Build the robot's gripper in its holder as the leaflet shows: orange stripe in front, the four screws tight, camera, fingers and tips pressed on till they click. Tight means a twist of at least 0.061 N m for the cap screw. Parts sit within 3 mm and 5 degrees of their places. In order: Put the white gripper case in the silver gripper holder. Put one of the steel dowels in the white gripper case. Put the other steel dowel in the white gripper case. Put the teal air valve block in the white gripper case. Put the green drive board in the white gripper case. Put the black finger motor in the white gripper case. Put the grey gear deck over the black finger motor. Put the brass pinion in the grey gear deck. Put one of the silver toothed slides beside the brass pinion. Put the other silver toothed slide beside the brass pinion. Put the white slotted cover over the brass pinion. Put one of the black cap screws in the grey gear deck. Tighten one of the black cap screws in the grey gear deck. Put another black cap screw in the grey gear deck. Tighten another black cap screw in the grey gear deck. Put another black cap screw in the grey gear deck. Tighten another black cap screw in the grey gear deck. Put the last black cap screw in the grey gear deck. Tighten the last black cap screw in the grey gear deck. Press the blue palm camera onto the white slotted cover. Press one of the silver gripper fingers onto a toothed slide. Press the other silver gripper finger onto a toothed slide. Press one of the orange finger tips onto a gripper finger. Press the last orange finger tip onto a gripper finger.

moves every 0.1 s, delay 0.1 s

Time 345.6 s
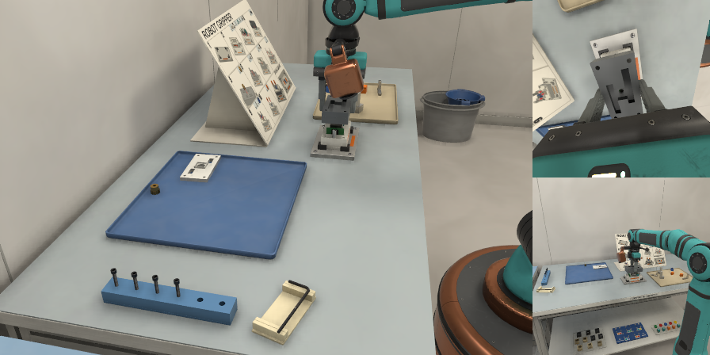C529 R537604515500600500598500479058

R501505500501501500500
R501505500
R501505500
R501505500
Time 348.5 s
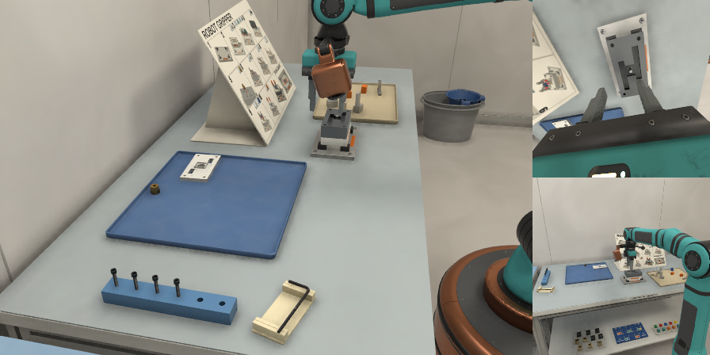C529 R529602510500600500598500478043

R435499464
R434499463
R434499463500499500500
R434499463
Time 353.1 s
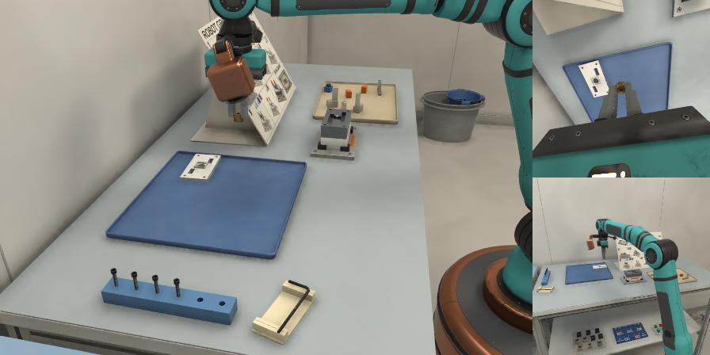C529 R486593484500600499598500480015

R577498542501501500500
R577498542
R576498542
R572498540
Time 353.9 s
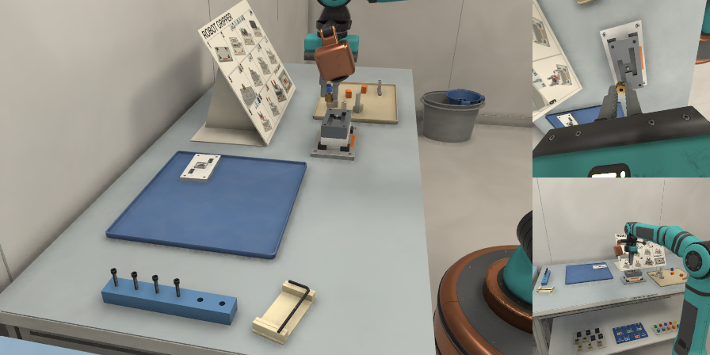C529 R534594513500600500598500479015

R510513506
hold
hold
hold
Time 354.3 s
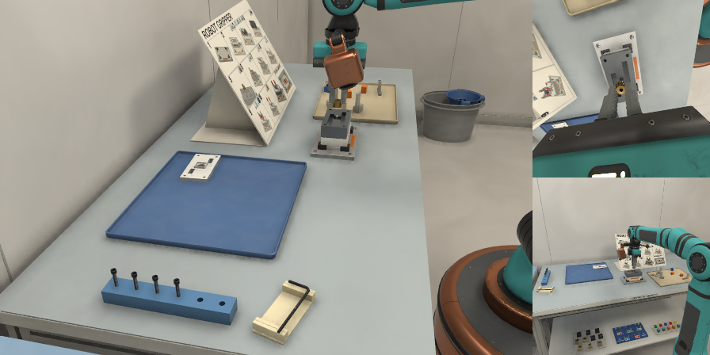C529 R537599515501600500598499479015

R501499500
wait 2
R501500500
R501502499
R501504499
R501505499
R501505499
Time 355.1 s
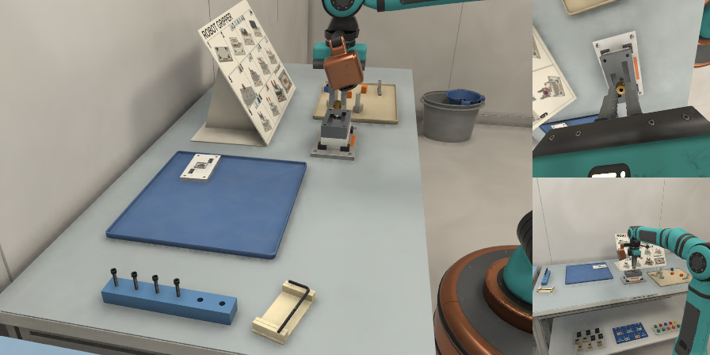C529 R537600515501600500598499479015

R501505499
R501505499
R502505499
R502505500
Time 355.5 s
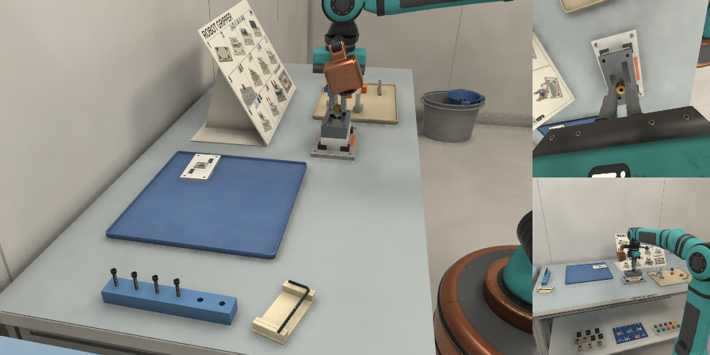C529 R537602515501600500598499479015

R502505500
R501505500
R501505500
R501505500
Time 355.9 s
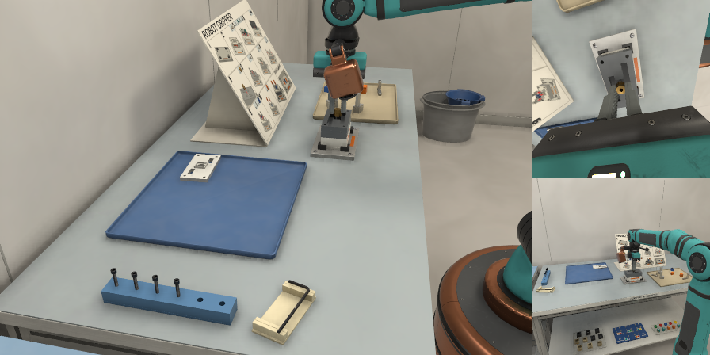C529 R537604515501600500598499479015

R501505500
R501505500
R501505500
R501504500
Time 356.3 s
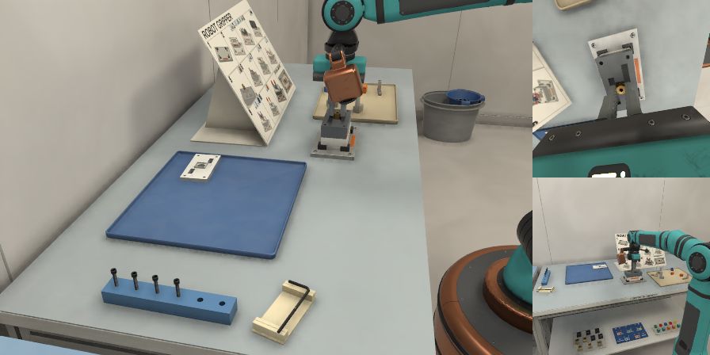C529 R537606515501600500598499479015

hold
hold
R501500500500500500514
R501500500500500500509
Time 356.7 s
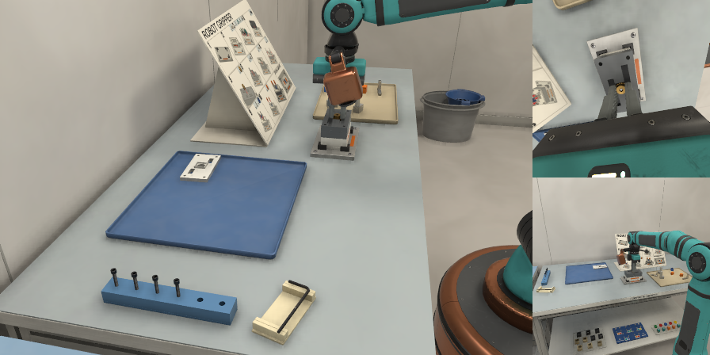C529 R537607515501600500598499479015

hold
hold
R501498500
R501493500
R501487501500501500500
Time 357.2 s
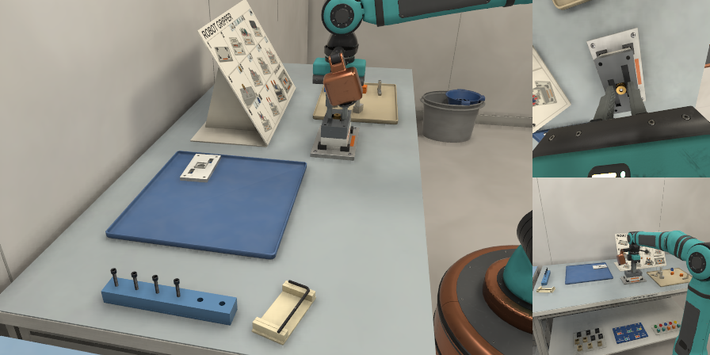C529 R537608515501600500598499479024

R503481507500504500500
R505478515500508500507
R509483529500514500500
R513490543500521500500
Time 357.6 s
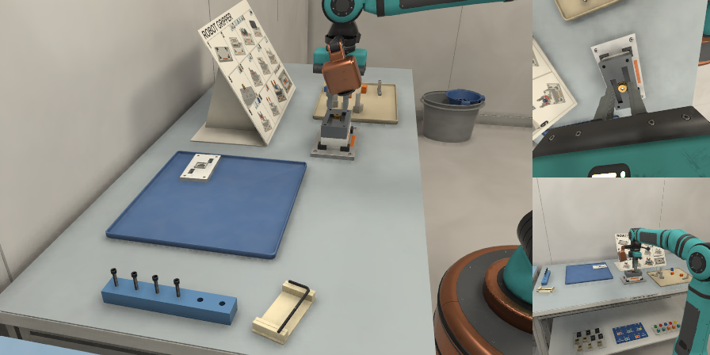C529 R538602518501600500596499473031

R516496557500528501500
R518499565500532501500
R519505568501534501500
R519511567501533500500
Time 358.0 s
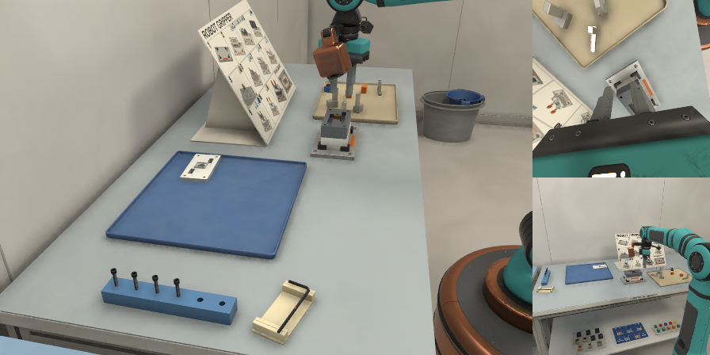C529 R542600537500600499582499443031

R517520558501529500500
R513526546501523500500
R509525530501515500500
R506518516501508500500
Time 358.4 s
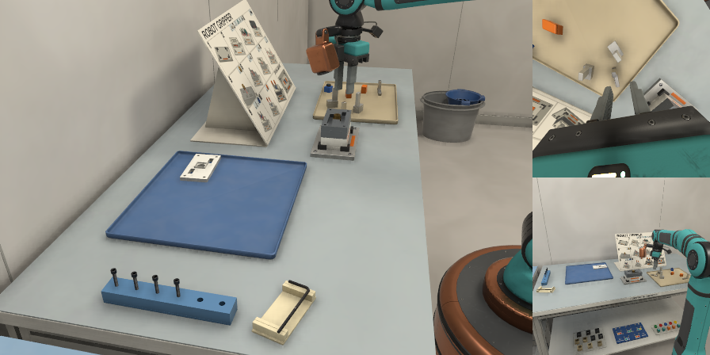C529 R547608557500600499558499419031

R503509506
R502503501501501500500
hold
R500499500
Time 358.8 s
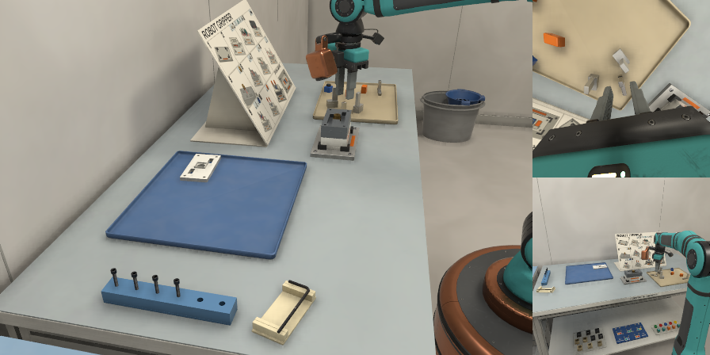C529 R548611560500600499555500416031

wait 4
R501499499
hold
hold
R501502499
R501506499
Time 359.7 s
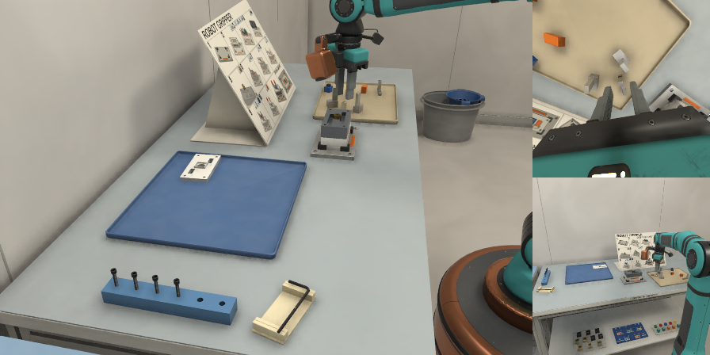C529 R548611560500600500554500416031

R501513500501500500500
R501516500
R501516500
R501512500
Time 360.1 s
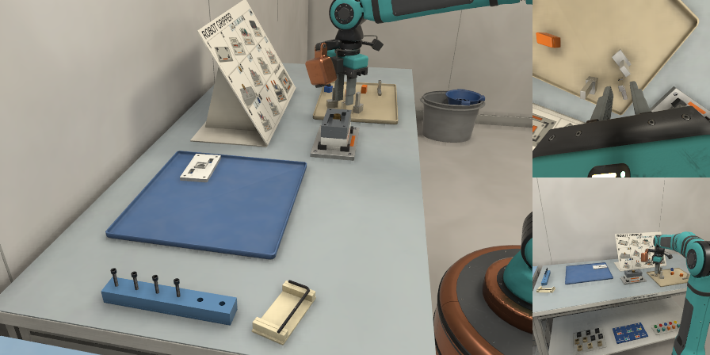C529 R548616560500600501554501416031

hold
R501502499500500500469
hold
R500499499
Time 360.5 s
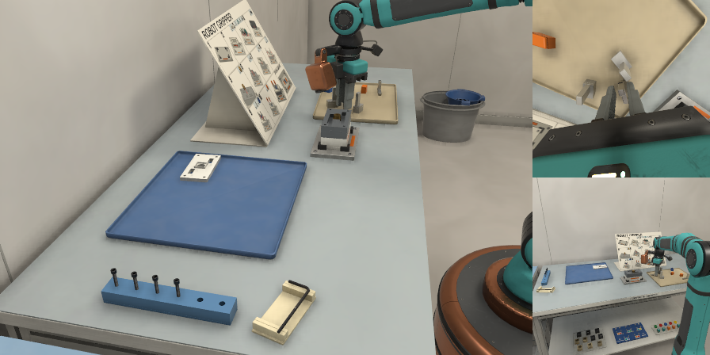C529 R548619560500600501554501416010

hold
hold
hold
R501493500
R501485500
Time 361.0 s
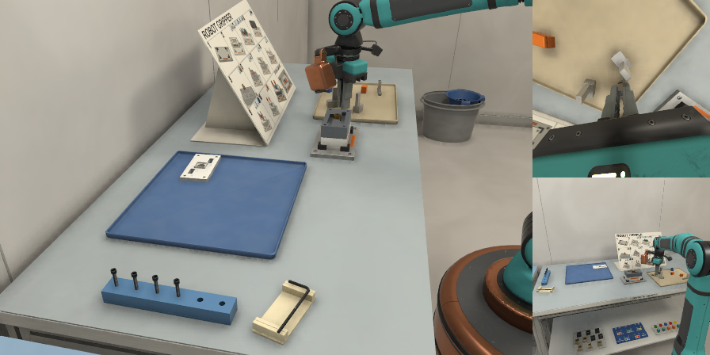C529 R547619560500600501554501416008

R501471500
R501459499
R501449496500499500500
R500446492500496500500
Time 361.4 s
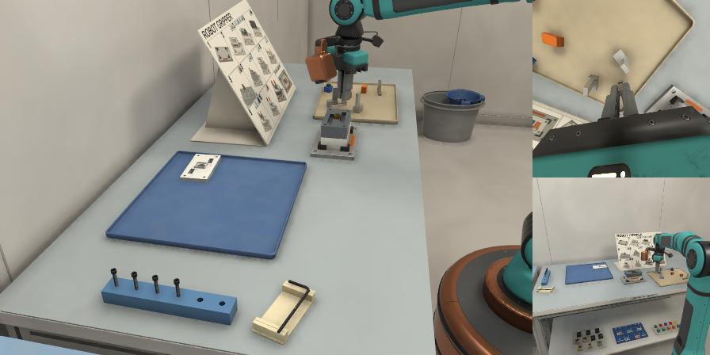C529 R547611560500600501554501416008

R497454480500489500500
R494466466500481500500
R491481447500471500500
R489492434500464500500
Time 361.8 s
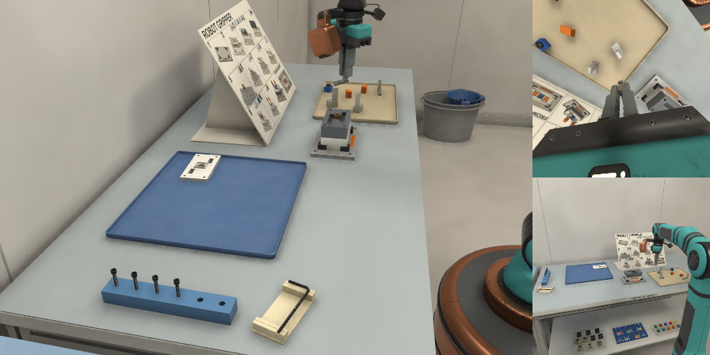C529 R547595554500600501564501423008

R488498428499460500500
R488501431499462499500
R491506444499469499500
R493512459499477500500
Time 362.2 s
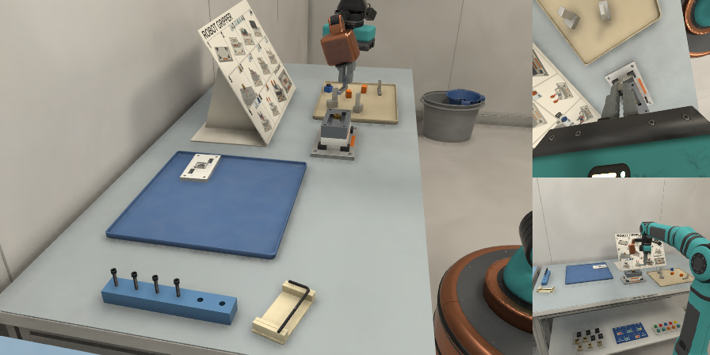C529 R544593534500600501588501453008

R497515477499487500500
R499514489
R501509497499498500500
hold
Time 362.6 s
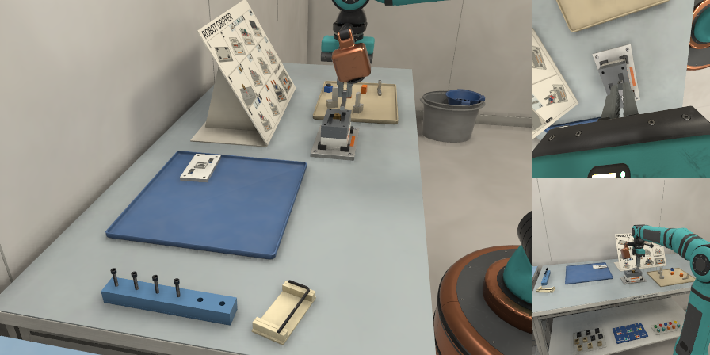C529 R542598520500600501598500478008

R501500500
hold
hold
R501500500
R501502500
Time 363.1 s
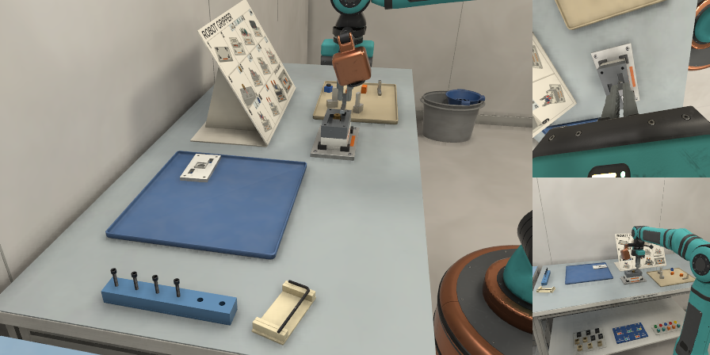C529 R542599519500600500598500479008

R501504501501500501500
R501505501
R501505500
R501505500
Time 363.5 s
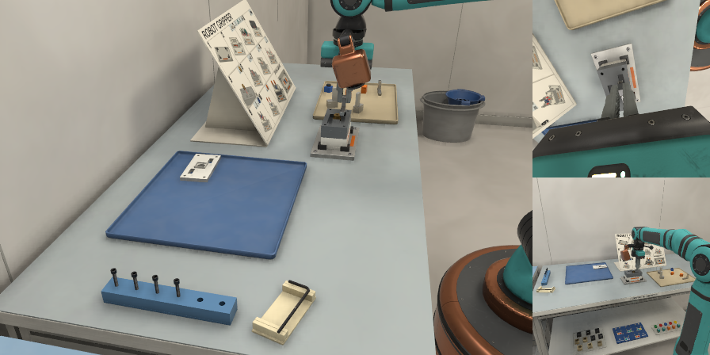C529 R542600520499600501598501479008

R501506500
R501506501
R501506500
R501505500
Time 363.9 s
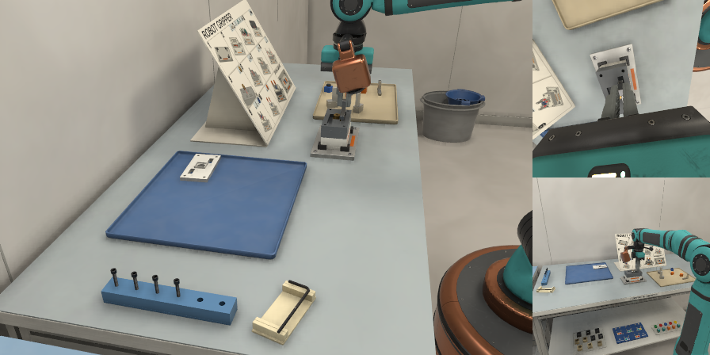C529 R542603520499600501598501479008

R501505500
R501506500
R501504500
R501502500
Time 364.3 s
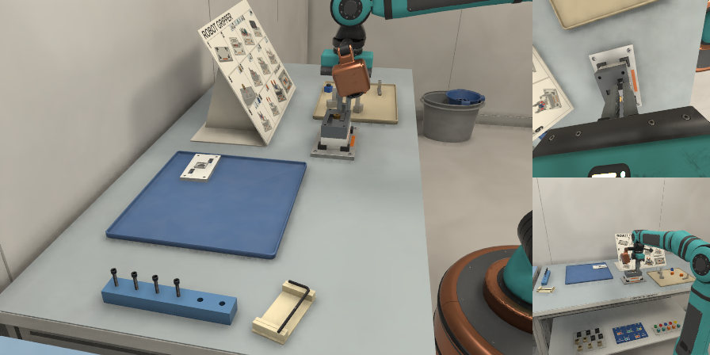C529 R542605520499600501598501479008

hold
hold
R501500500501500500514
R501500500501500500509
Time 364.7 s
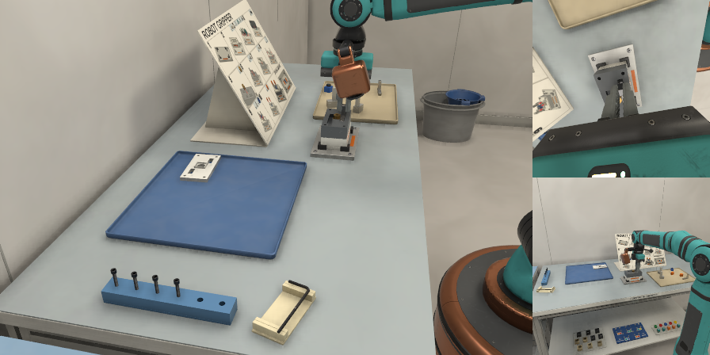C529 R542606520499600501598501479008

hold
hold
R501495500
R501490500
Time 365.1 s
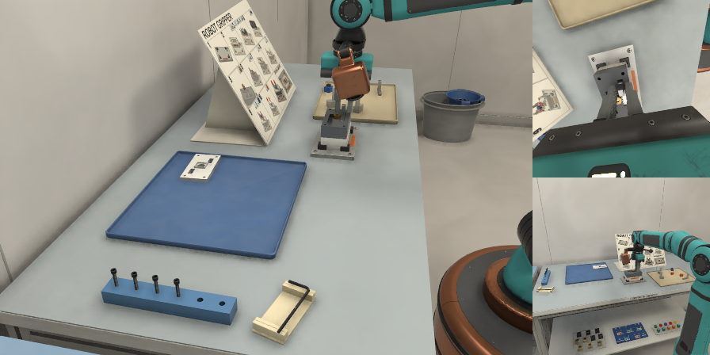C529 R542606520499600501598501479017

R502482502
R504474505
R508473514
R514479526
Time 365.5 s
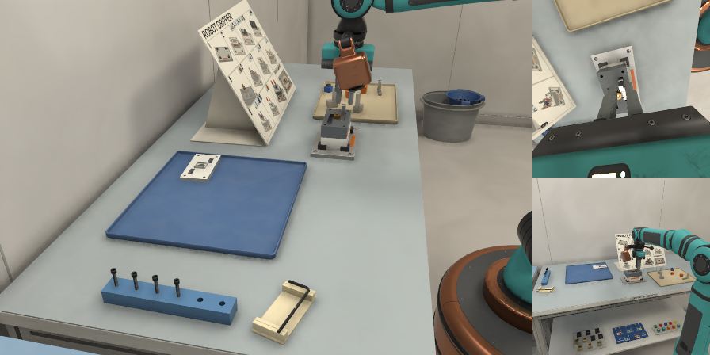C529 R542600521499600501598501479017

R523489543500500500514
R530495558500499500500
R536498569
R538499573
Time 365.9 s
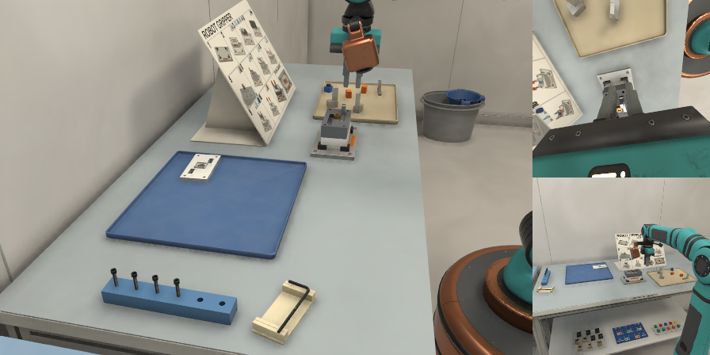C529 R549596537499600501598501479017

R539499575500499499500
R539499575
R539500576501498499500
R539502576
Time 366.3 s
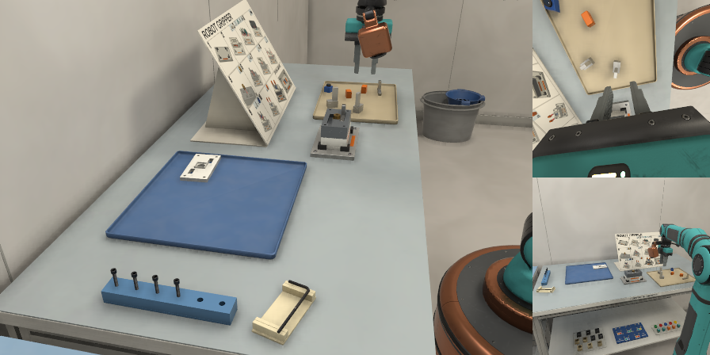C529 R561596563499600500598501481031

R539509575501499500500
R538518573501499500500
R534527567
R528533556501499499500
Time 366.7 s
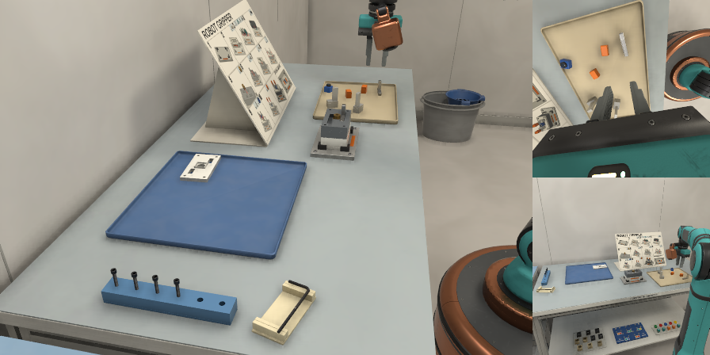C529 R573600590499600500598501482031

R521531540
R513525524
R507514511
hold
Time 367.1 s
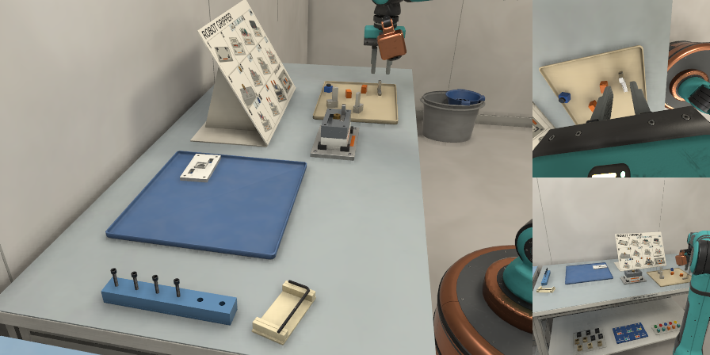C529 R580610604499600500599501483031

R501501500
hold
hold
hold
R500503499500498500500
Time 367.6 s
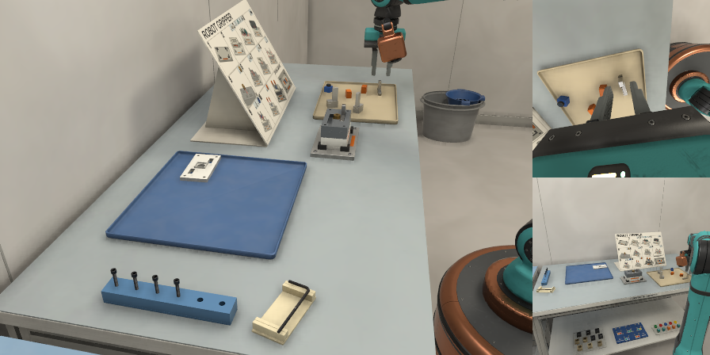C529 R580611604500600500599500483031

R500507499500496500500
R500513499500496500500
R500517499500497500500
R501517499
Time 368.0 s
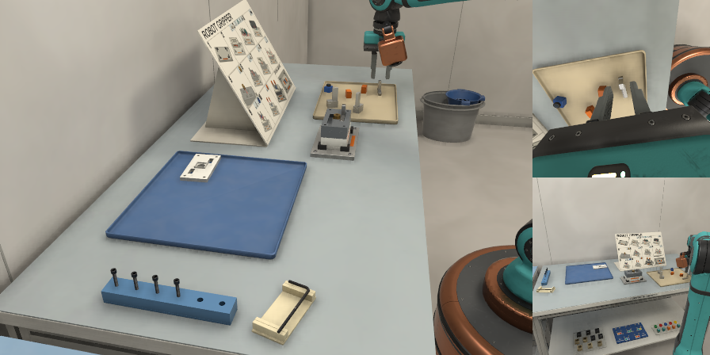C529 R580614604500600500599500487031

R500513500
hold
R501502499500500500469
hold
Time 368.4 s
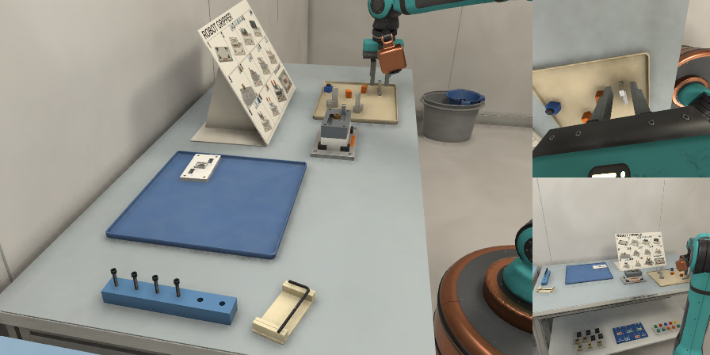C529 R580619605500600500599500488031

hold
hold
hold
hold
R497493494500505500500
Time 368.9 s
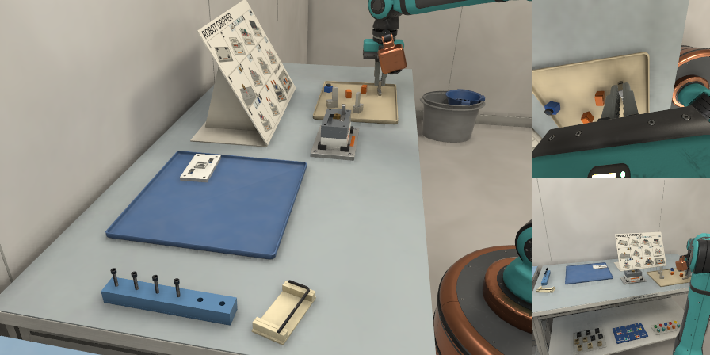C529 R580619604500600500599500488008

R493485487500512500500
R486471473500525500500
R481460461500536500500
R475451452500546500500
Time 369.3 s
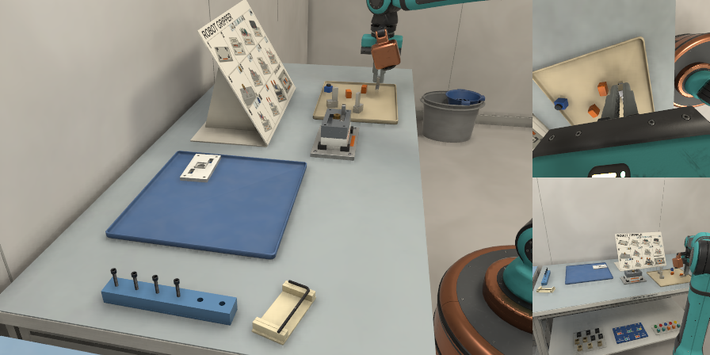C529 R578615601500600500597500475008

R473447447500550501500
R471451445500553501500
R471459444500554501500
R471468444500554501500
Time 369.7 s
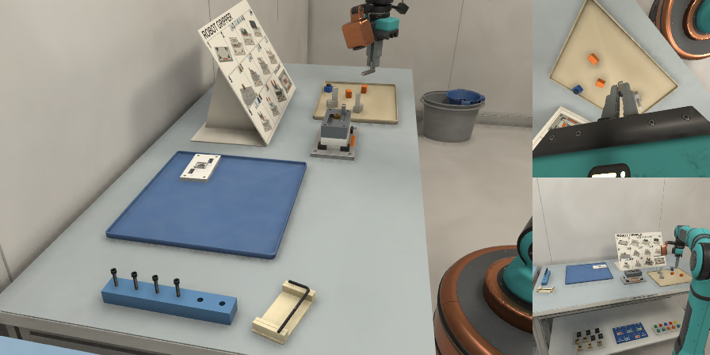C529 R568596581500600501560501420008

R471480445499554501500
R471489445499554501500
R471495445499554501500
R471498444500554501500
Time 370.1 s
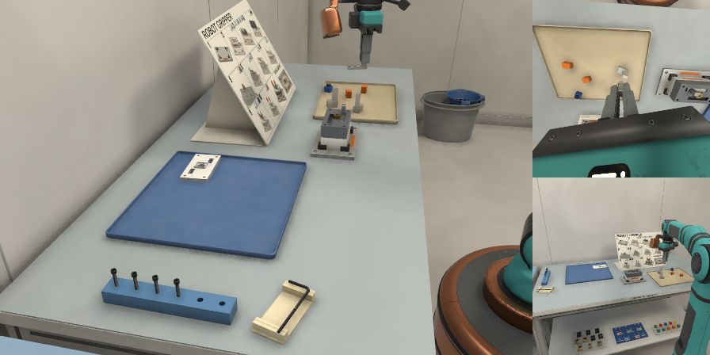C529 R559589561500600501499501400008

R471499444500554501500
R471499444500554501500
R471499445499554501500
R471499445499554501500
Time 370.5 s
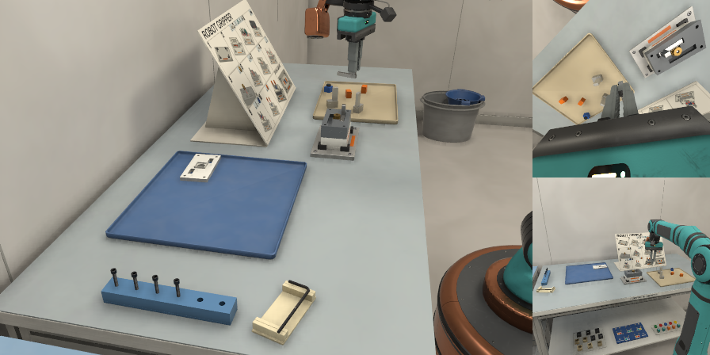C529 R549589542500600501438501422008

R471500445499554501500
R471502445500554500500
R471505445500554500500
R475512451499548500500
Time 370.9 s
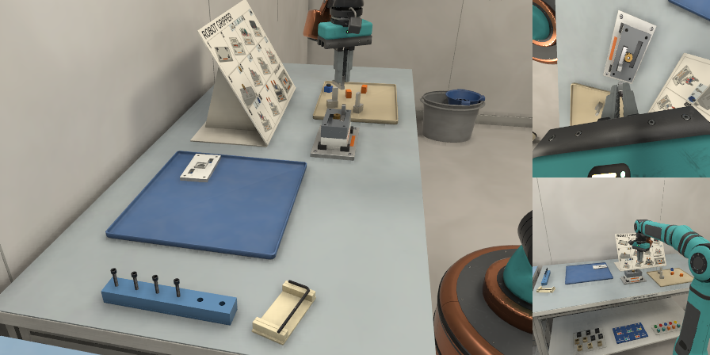C529 R539590522500600501403500476008

R480520462499538501500
R488523477499524501500
R495520489499512500500
R499512496
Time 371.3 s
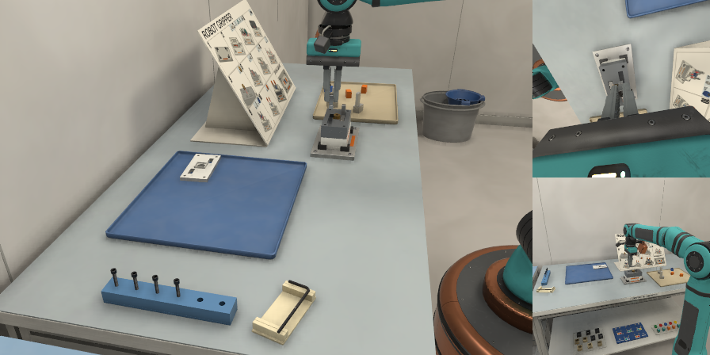C529 R533596510500600501402500518008

R501505499500501500500
hold
hold
hold
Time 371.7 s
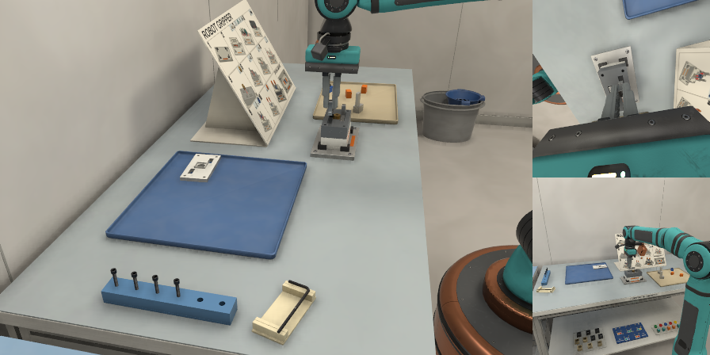C529 R533599509500600500402500521008

hold
hold
hold
R501499501
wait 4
R502501501
R502503501
R502505501500501500500
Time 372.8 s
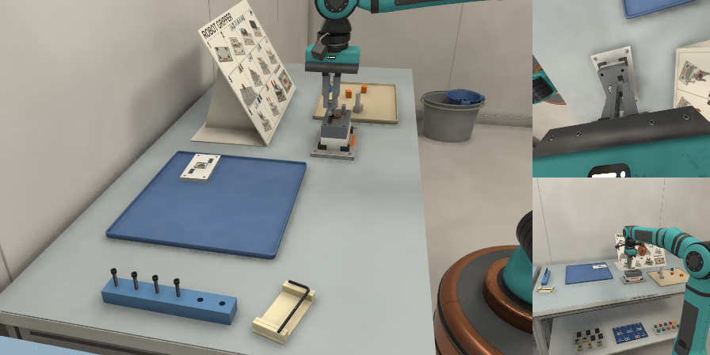C529 R533599509500600500402500521008

R501505501
R501505501
R502505501499500500500
R502505500
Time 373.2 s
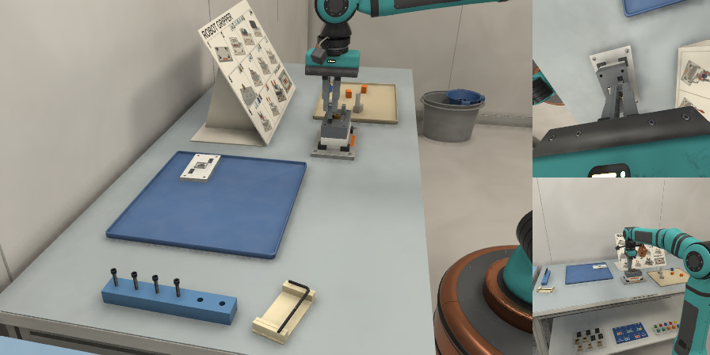C529 R533602509500600500402500522008

R502505500
R501505500
R501505500
R501505500
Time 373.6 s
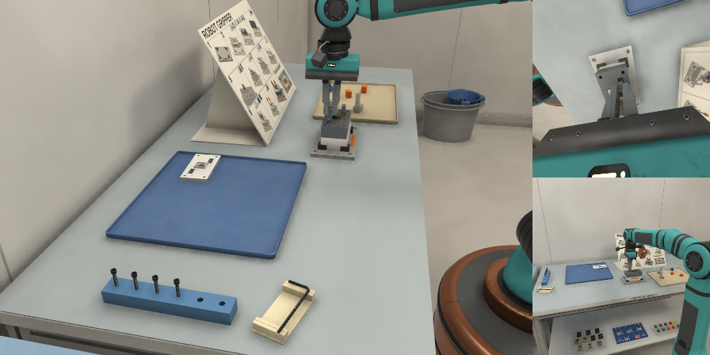C529 R533604509500600500402500522008

R501505500
hold
hold
R501499500500500500514
